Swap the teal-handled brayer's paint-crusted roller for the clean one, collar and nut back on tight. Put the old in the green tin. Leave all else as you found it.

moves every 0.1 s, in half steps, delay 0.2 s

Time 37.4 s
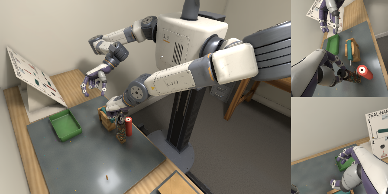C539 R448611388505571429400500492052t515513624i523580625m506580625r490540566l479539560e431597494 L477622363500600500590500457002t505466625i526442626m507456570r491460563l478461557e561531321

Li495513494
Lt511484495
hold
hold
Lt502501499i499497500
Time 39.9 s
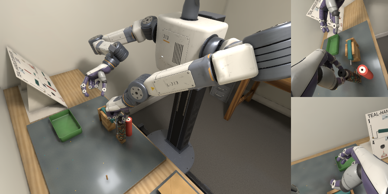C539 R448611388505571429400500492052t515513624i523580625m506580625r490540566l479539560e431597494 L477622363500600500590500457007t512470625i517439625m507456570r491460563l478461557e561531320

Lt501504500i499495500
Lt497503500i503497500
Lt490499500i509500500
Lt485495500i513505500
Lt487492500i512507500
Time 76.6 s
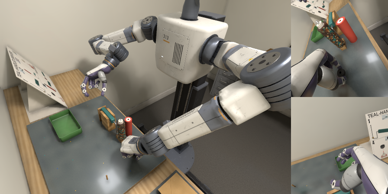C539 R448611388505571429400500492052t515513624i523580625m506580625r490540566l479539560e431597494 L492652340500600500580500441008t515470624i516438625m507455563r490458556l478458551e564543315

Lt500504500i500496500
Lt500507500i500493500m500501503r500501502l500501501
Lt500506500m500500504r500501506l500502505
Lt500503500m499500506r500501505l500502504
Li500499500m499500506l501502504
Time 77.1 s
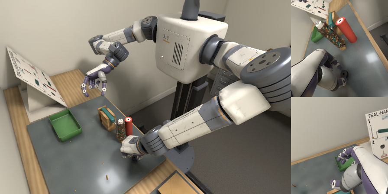C539 R448611388505571429400500492052t515513624i523580625m506580625r490540566l479539560e431597494 L493652340500600500580500440015t515474625i515433626m507456564r490459556l478459551e564543315

Lm499500506r500500502l501501504
Lm500500502r500500502
L500488500m500500502r500500502l500499503
L500470500m500500502r500500502l500500502e512482503
L500458500r500500502e518478503
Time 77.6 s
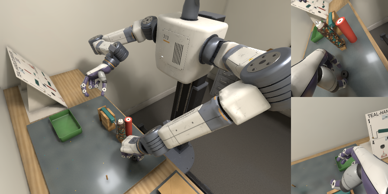C539 R448611388505571429400500492052t515513624i523580625m506580625r490540566l479539560e431597494 L493652340500600500580500440020t515477625i515429626m506456572r490460563l479461558e564543315

L500458500r500500502e518480503
L500472500m500500501e514488502
Le507496499
hold
hold
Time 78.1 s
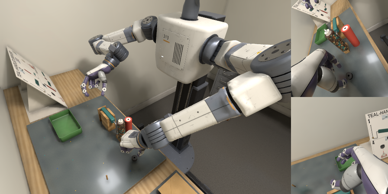C539 R448611388505571429400500492052t515513624i523580625m506580625r490540566l479539560e431597494 L493643340500600500580500441020t515477625i515429626m506456574r490460565l479461560e568539316

hold
hold
Lt500505501i499493501
Lt500517501i499481501
Lt500528500i500471499
Lt500529498i500473497
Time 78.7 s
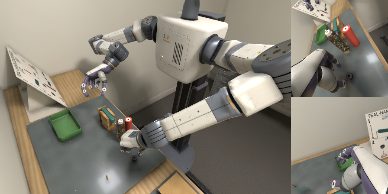C539 R448611388505571429400500492052t515513624i523580625m506580625r490540566l479539560e431597494 L493643340500600500580500440024t515479625i515425626m506456574r490460566l479461560e568539316

Lt500520497i501483497
hold
hold
hold
L500490500500498500500t500488501i500507501
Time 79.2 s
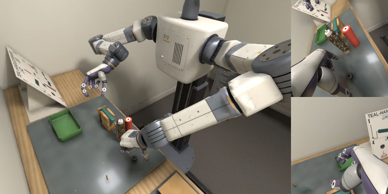C539 R448611388505571429400500492052t515513624i523580625m506580625r490540566l479539560e431597494 L493643340500600500580500440071t515511623i515394624m506456574r490460566l479461560e568539316

L500482500500496500500t500484500i500511502
L500472500500494500500t500485497i500512501e515486503
L498466501500494500500t500489492i500513494e522486502
L499458498500492500500t501488484i500512490e521478507
L500452500500490500500t501490486i501513483e520474509
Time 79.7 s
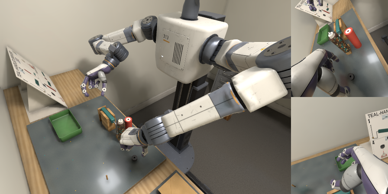C539 R448611388505571429400500492052t515513624i523580625m506580625r490540566l479539560e431597494 L492639340500600500582500443049t515495622i515407625m506456574r490460566l479461560e570537316

L500448500500490500500t501488490i501510487e526470510
L500446503500490500500t501489496i501510492e524472511
L498446504502488499500t501490499i501510498e521468514
L493450508502486499500t500495500i500504500e514468514
L485458520500490500500t500497498i501505498m500500499r500500499l500499499e500470516
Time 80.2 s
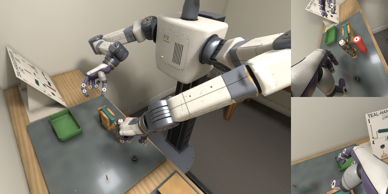C539 R448611388505571429400500492052t515513624i523580625m506580625r490540566l479539560e431597494 L492626341500600500587500450022t517478607i517426608m506456574r490460566l479461560e576530319

L478468533500494500500t500503500i501504500m501500500r500500501l500499500e484476515
L473482540t500499500m500500501e470482514
L471494544500498500500i500503501m500500501r500500501e463486512
L469500545t500496500e456490512
L469504545e456492512
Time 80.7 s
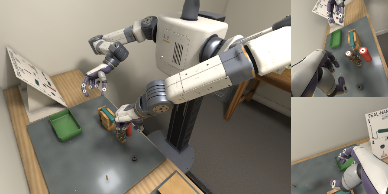C539 R448611388505571429400500492052t515513624i523580625m506580625r490540566l479539560e431597494 L487618348500600500590500457015t517475607i518434607m506456575r490460566l478460559e575523323

L471504544t501491496i502510496m500500498r500500498l501500499e459502507
L473504542t501498500i500501500m500500499r499500500l500501500e469516497
L478506536t501494498i501506498m500500498r500500499l500500499e478528489
L480508529t500503502i499495502m500500501r500500501l500500501e482532487
L487514518e483532488
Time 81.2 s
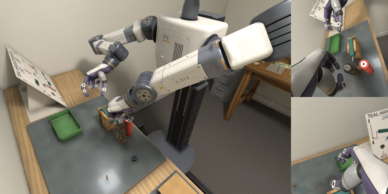C539 R448611388505571429400500492052t515513624i523580625m506580625r490540566l479539560e431597494 L480618359500600500590500457005t518468605i519439606m506456573r490460566l479461559e564522324

L492520512e487526490
L497526505e488524492
L500526503e491520492
L500522500e497516493
L500516500e498516494
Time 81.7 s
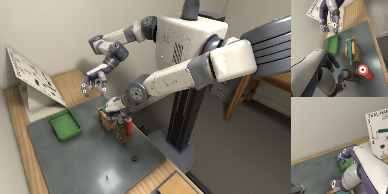C539 R448611388505571429400500492052t515513624i523580625m506580625r490540566l479539560e431597494 L477623363500600500590500457009t518470606i518435607m506456574r490460566l479461560e560530322

hold
hold
hold
L500508497
L501516494
L500520497
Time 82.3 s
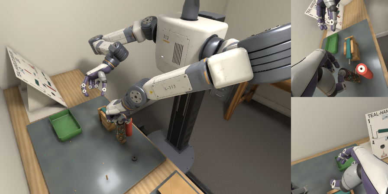C539 R448611388505571429400500492052t515513624i523580625m506580625r490540566l479539560e430597494 L477626363500600500590500457010t518470606i518435607m506456574r490460566l479461560e559533320

L499518498
L500512500
hold
hold
Li499500501
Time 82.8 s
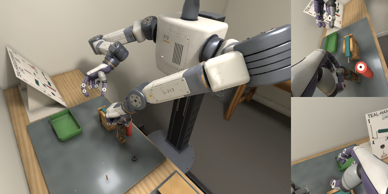C539 R448611388505571429400500492052t515513624i523580625m506580625r490540566l479539560e431597494 L477629362500600500590500457009t518470606i518436607m506456574r490460566l479461560e558534320

hold
Lt500495500i500504501
L503504500
L502502499t500497501i500504501
Lt500500499i500499500
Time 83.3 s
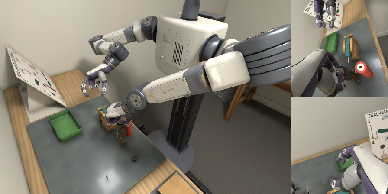C539 R448611388505571429400500492052t515513624i523580625m506580625r490540566l479539560e430597494 L477629362500600500590500457009t518470606i518436607m506456574r490460566l479461560e558534320

Lt501498498i501502499m500500498r500500498l500500498
Lt501495497i501504497m500500497r500500497
L501500502l501500497
L501500502t500494498i500505498m500500497r500500497l501499497
Lm500500497r500500497
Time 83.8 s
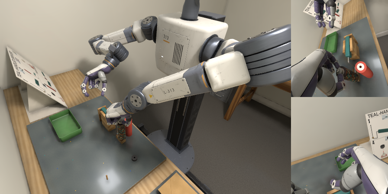C539 R448611388505571429400500492052t515513624i523580625m506580625r490540566l479539560e430597494 L477629362500600500590500457005t518468606i519439607m506456573r490460565l479461558e558534320

L500502500m500500497r500500497l500500498
Li501506498m500500497r500500497l500500498
hold
Lm500500497r500499497l500499498
hold
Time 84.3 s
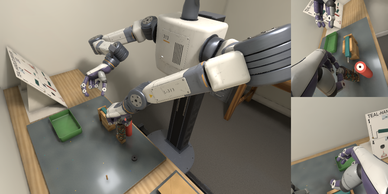C539 R448611388505571429400500492052t515513624i523580625m506580625r490540566l479539560e430597494 L477629362500600500590500457005t517467606i518439607m506456568r490460560l479460554e558534320

Lt501494498m500500497r500499498l500499498
L499500498
L499494498m500499498r499499498l500499498
L500484500
L500470500
L502462499
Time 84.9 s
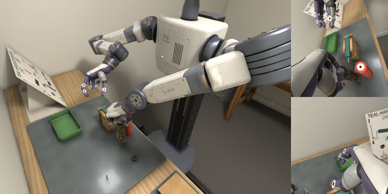C539 R448611388505571429400500492052t515513624i523580625m506580625r490540566l479539560e430597494 L477628362500600500590500457005t518467606i518439607m506456564r490458557l478458551e558534320

L505464491503500503500
L514470479505500509500
L530478458509500518500
R505502496 L544482439513500526500
R524508488497500500500e501508482 L554484426517500530500e643584470
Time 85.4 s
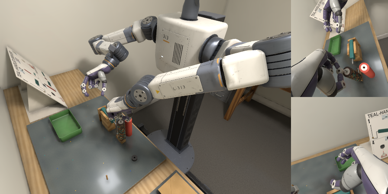C539 R447611388505571429400500492052t515513624i523580625m506580625r490540566l479539560e430597494 L479620359496600502590505457005t518467606i518439607m506455563r490458556l478458551e566534318

R545518479494502499500 L554484423516500533500e644586487
R566528470493502501500 L552484425516500533500e626576504
R578536463492504499500 L549488427517500530500e607556515
R587540458489504499500 L548488428514500530500e587542520
R589542457489504499500 L544488437513500528500
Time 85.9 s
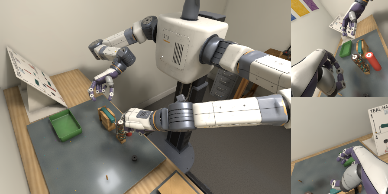C539 R458615384505568426400500493052t515513624i523580625m506580625r490540566l479539560e432602487 L491615341468594516585535460005t518467606i518439607m506455563r490458556l478458551e601553314

R575540456490504500500 L533486455508500519500
R552536459e534538440 L515492480
R526524472497502500500e517518463
L496500501500500500500
hold
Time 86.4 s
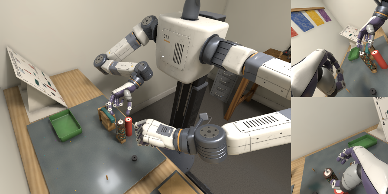C539 R476625373502562422400500497052t515513624i523580625m506580625r490540566l479539560e442616467 L499612330453586522577552463005t518467606i518439607m506455563r490458556l478458551e616561318

L501500502
hold
hold
Rt500504500i500497500m500497500
Rt500513500i500488500m500488500
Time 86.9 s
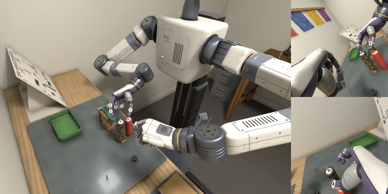C539 R477625372502562421400500497052t515513624i523580625m506580625r490540566l479539560e443617465 L499612330453586522577552463005t518467606i518439607m506455563r490458556l478458551e616561318

hold
Rt500511500i500488500m500488500
Rt500503499i500498499m500498499r500501500
Rt499500500i500497500m500498500
Rt500502499i500498499m500498499
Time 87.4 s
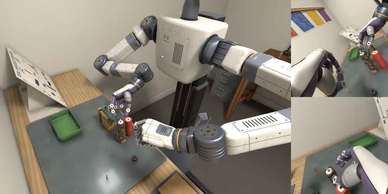C539 R477625372502562421400500497026t515526624i523567626m506567625r490540566l479539560e443617465 L499612331453586522577552463005t518467606i518439607m506455563r490458556l478458551e616561318

Rt501511498i499493499m500493499r500500498l500501498
Rt500501500i500499500m501500500r500499500l500501500
Rt501507498i500497499m500498499r500500499l500500499
Rt500497501i501502501m500501501r500500501l500499501
Rt501507498i500497499m500495499r500501499l500500499
Rt501514496i499494499m500492498r500500497l500500497
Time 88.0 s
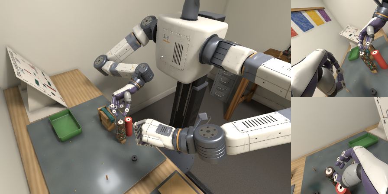C539 R477625372502562421400500497016t516532623i523563624m506564624r490540565l479539559e443617465 L499612330453586522577552463005t518467606i518439607m506455563r490458556l478458551e616561318

Rt500499500i500500501m500500501r500500501l500500501
Rt499492503i500503502m500504502
Ri501505501m500506502r500500502l500500502
Rt499486502i500511500m500512501
Rt500482500i500517500m500517500
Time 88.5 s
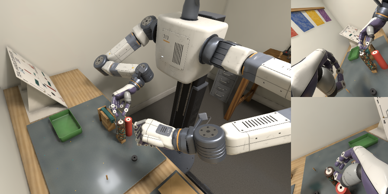C539 R477625372502562421400500497015t515532624i523563626m506563625r490540566l478539559e443617465 L499612331453586522577552463005t518467606i518439607m506455563r490458556l478458551e616561318

Rt500485500i500515500
hold
hold
hold
hold
